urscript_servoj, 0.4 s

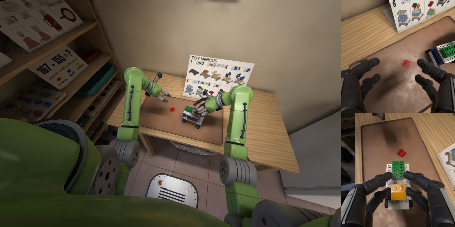R joints -3 -11 76 50 82 -125 71, 542 -22 142, 13 62 -78, 98 -20 0, 20, tips 19 -18 146, 18 18 147, -18 21 147, -18 -21 147. L joints 12 -28 95 51 59 -110 89, 574 199 172, 49 -30 -82, -52 -86 0, 72, tips 18 44 147, 18 -44 147, -18 -44 146, -18 44 147. Torso joints 661. Base. Head 15 56. Camera 102 19 697, 54 15 -83, 26 -96 0
servoj([-0.0494, -0.1884, 1.3228, 0.8692, 1.4357, -2.1867, 1.2321]) # right
rq_move(214) # right
set_thumb([0.019, -0.018, 0.146]) # right
set_index([0.018, 0.018, 0.147]) # right
set_middle([-0.018, 0.021, 0.147]) # right
set_ring([-0.018, -0.021, 0.147]) # right
servoj([0.2030, -0.4918, 1.6588, 0.8961, 1.0260, -1.9257, 1.5506]) # left
rq_move(109) # left
set_thumb([0.018, 0.044, 0.147]) # left
set_index([0.018, -0.044, 0.147]) # left
set_middle([-0.018, -0.044, 0.146]) # left
set_ring([-0.018, 0.044, 0.147]) # left
set_torso([0.661])
set_base([0.000, 0.000, 0.0000])
set_head([0.2661, 0.9698])

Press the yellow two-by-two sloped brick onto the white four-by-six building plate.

servoj([-0.0491, -0.1945, 1.3203, 0.8742, 1.4315, -2.1819, 1.2263]) # right
rq_move(213) # right
set_index([0.018, 0.019, 0.147]) # right
set_middle([-0.018, 0.004, 0.141]) # right
set_ring([-0.018, -0.003, 0.141]) # right
set_base([0.000, 0.000, 0.0001])
